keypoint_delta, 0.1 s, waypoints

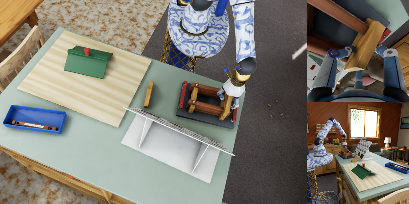R 413 929 569, 5 100 -1, 97 -5 -22, 40, tips 0 -17 148, 27 21 147, -26 21 147. Base. Camera 1022, 6 86 50, 100 -7 0

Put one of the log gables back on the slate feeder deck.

R506480499474500505518500495t500480497i509501499m492502499 B500500500
